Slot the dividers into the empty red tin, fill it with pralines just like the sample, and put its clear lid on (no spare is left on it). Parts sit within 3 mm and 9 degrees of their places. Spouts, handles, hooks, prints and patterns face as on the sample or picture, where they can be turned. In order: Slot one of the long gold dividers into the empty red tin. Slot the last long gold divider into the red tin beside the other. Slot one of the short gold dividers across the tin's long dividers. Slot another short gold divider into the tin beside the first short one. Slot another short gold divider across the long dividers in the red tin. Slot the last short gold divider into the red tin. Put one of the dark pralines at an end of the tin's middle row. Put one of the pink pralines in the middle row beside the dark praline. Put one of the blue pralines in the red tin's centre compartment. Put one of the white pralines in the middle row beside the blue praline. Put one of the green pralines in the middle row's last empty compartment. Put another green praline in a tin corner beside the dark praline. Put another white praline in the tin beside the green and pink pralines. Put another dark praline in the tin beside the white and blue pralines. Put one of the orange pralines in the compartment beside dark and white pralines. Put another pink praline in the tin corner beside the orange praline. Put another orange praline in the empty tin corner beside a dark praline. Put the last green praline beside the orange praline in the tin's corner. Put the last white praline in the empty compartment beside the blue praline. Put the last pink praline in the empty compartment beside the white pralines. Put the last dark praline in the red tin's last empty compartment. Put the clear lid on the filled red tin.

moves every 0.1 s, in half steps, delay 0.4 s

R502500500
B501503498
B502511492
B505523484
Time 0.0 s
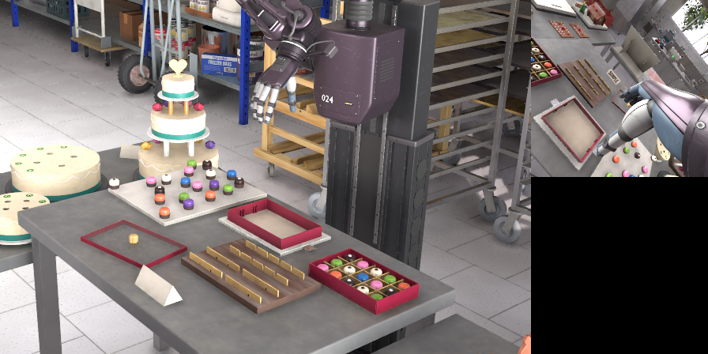C522 R509645695500600500439500421080t513490603i518589604m503590605r489590602l476588586e482582765

B507534477
B510544470
B512552464
B514559459
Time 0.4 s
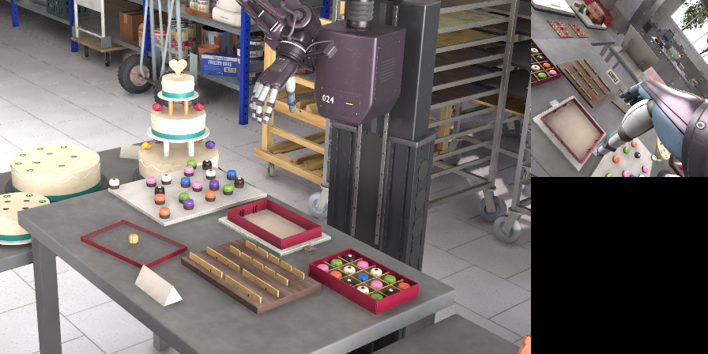C522 R509645694501600500437500422080t513490603i518589604m503590605r489590602l476588586e484582764

B514563456
B515566455
B516566455
B515563456
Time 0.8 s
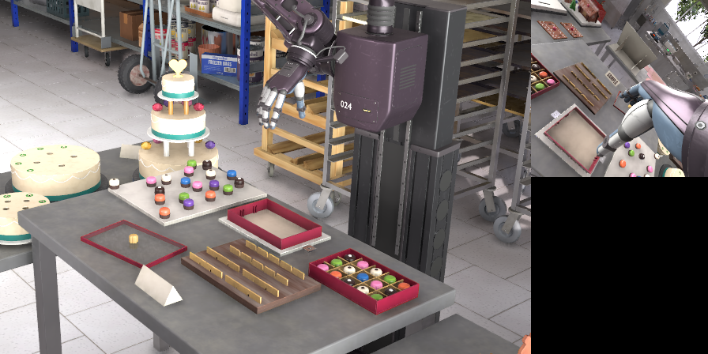C522 R513645683500600500430500429080t513490603i518589604m503590605r489590602l476588586e495582755

B514559458
B512554462
B511547468
B508538474
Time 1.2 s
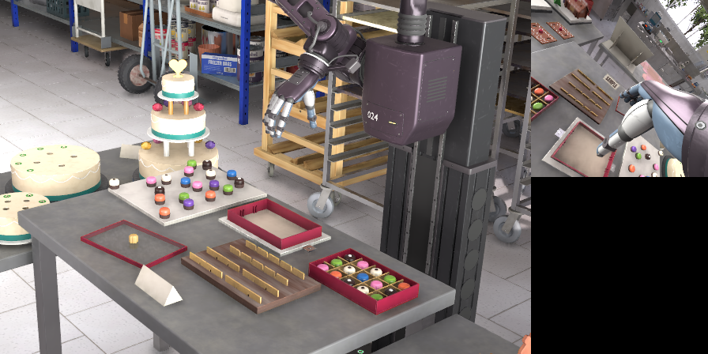C522 R517645667500600500421500439080t513490603i518589604m503590605r489590602l476588586e508582743

B506527481
B503515489
hold
hold
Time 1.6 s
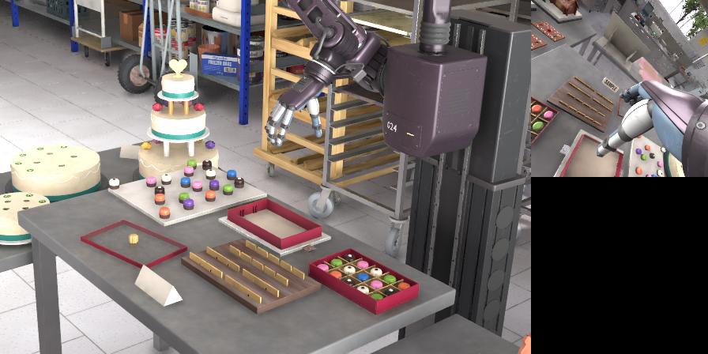C522 R517645655500600500415500448080t513490603i518589604m503590605r489590602l476588586e516582732

hold
hold
hold
hold
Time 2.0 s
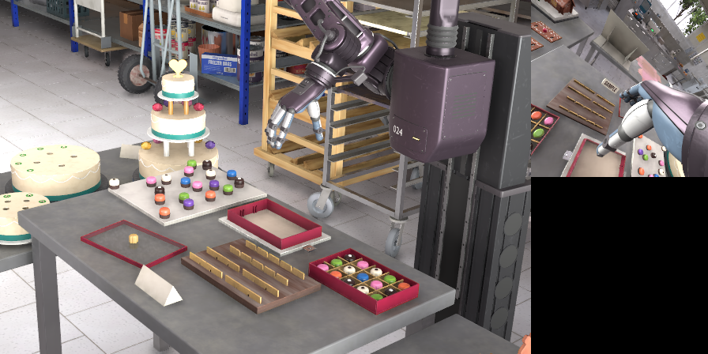C522 R517645655500600500414500449080t513490603i518589604m503590605r489590602l476588586e517582730

hold
hold
hold
Rr500496501
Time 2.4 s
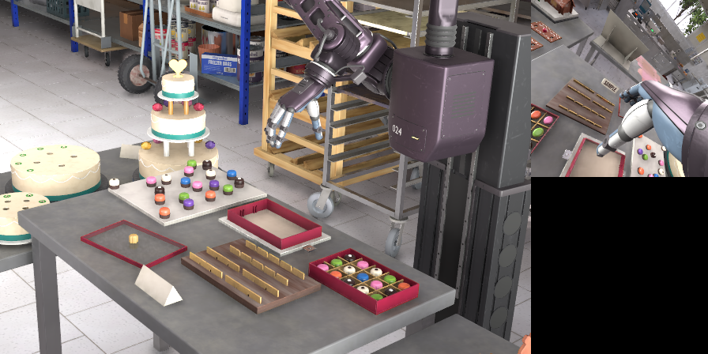C522 R517645655500600500414500449080t513490603i518589604m503590605r489590602l476588586e517582730

Ri501500500m501500500r500476499l501487505
Ri502500500r501449481l504461502
Rm502500500r502449459l506446482
Rr503469455l505458462
Rl503482463
Rr500500489
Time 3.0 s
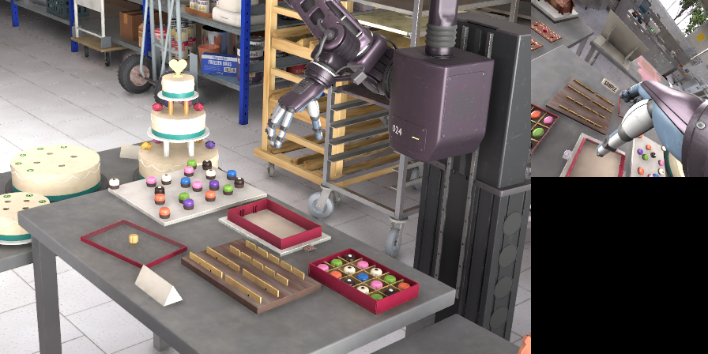C522 R517645655500600500414500449080t513490603i519589604m504590605r489565601l477574591e517582730

Rl500501495
R500508496t500509501i500488501m500491500r500500499l500500497
R495526490500496500500t500512501i500485501m500488500
R489550483500494500500t500513501m500488500
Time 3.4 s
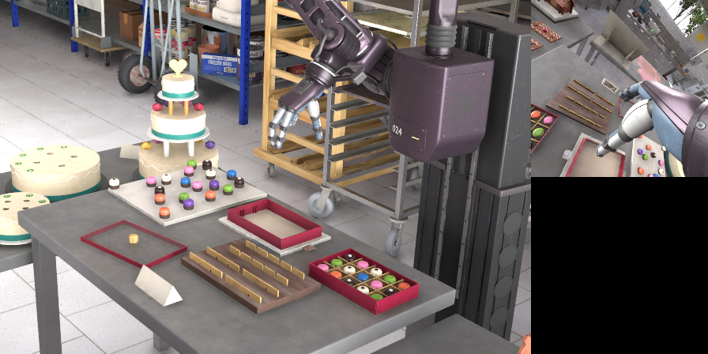C522 R517645655500600500414500449080t513489603i520589604m505590605r492534557l482533553e517582730

R481574477500492500500t500512500i500489500m500488500
R477588471500490500500t500512500i500488500m500488500
R474596469500490500500t500513500i500488500m500488500
R477596471500490502500t500512500i500488500m500488500e468570468
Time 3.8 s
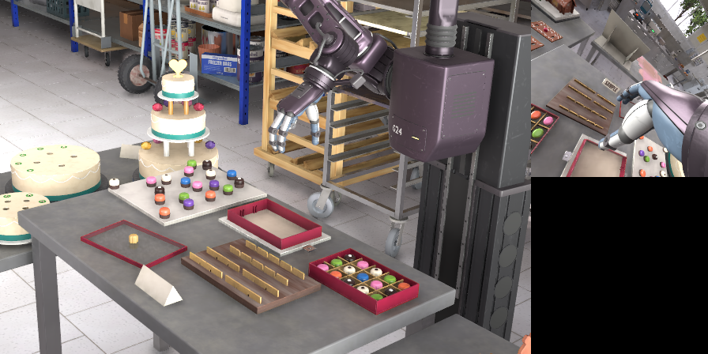C522 R516650654500600500415500447064t513500605i520575605m505579605r492534556l482533550e516585728

R481594473500490502500t500511500i500488500m500488500e469578472
R485590479500490500500t500510500i500494500m500488500e467586480
R489582485498494500500t500509500i500494500m500495500e473580485
R492572490t500503500m500495500e481568487
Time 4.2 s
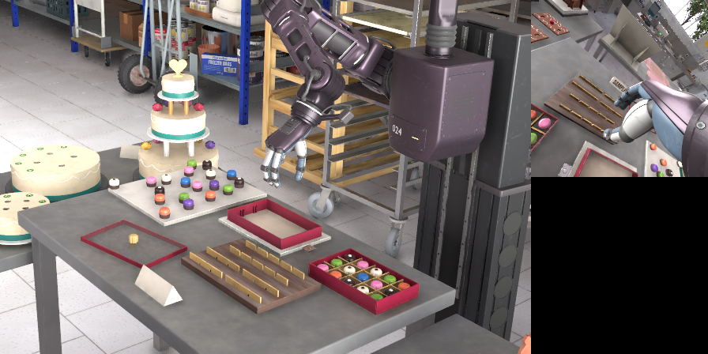C522 R510668648500600500419500441036t513514605i520562605m505565605r492534556l482533550e510597721

R498564494t500501499m500498499e485564489
R500554498t501510497i499494498m500492498r500500498l501500499e488558493
R502544500t500503499i500498499m500498499r500500499l501500500e492542496
R502530500t501510498i500496499m500496499r500500498l501500499e496524498
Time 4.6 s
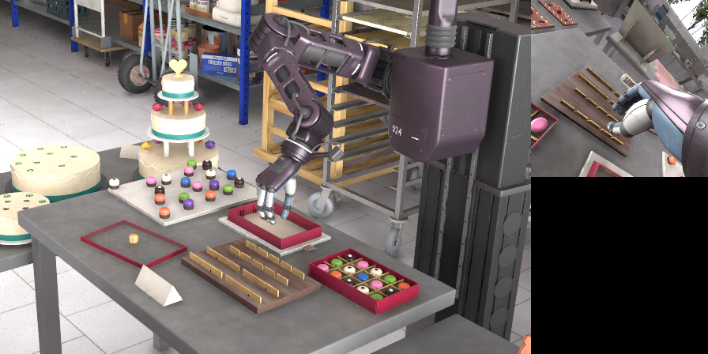C522 R507685644500600500422500438017t513524605i520553606m505555606r492534556l482533550e504613718

Rt499496501i501503501m500503501r500500501l500500501e498514498
R502504500
hold
hold
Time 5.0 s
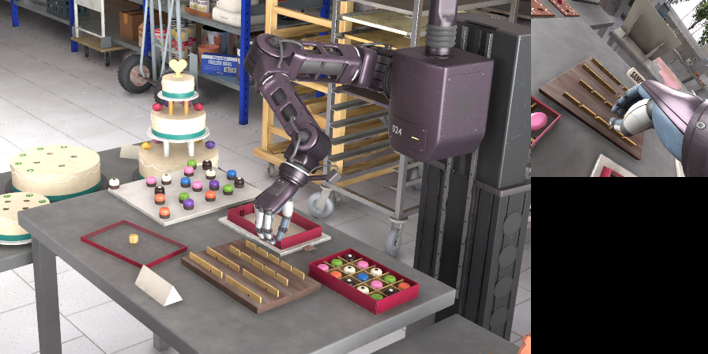C522 R507694644500600500422500438008t513530603i519550604m505550604r492534555l482533549e503622717

Rt500499501
hold
R504498500
hold
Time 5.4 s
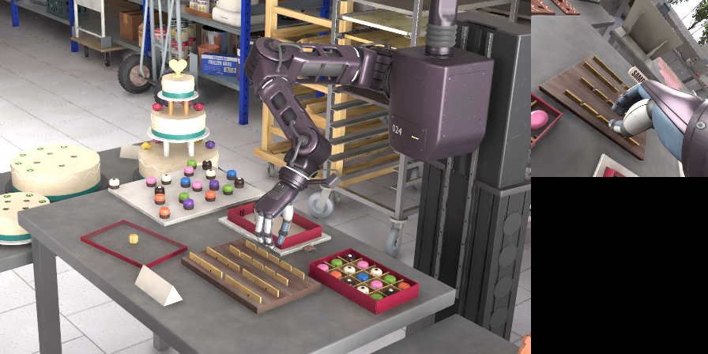C522 R507695644500600500422500438014t512525605i520552605m505553605r492534556l482533550e502623717

R504498500
R504498500
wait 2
R502512498
R500524498
R500532500
R500532500
R504526500
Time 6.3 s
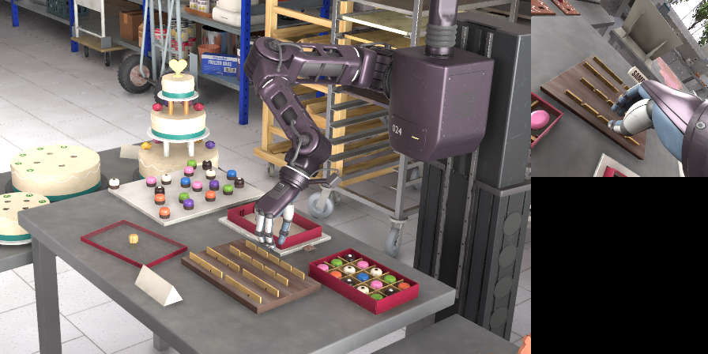C522 R507695644500600500422500438014t512526605i520552605m505553605r492534556l482533550e503623716

R504518500
R502510500
hold
hold
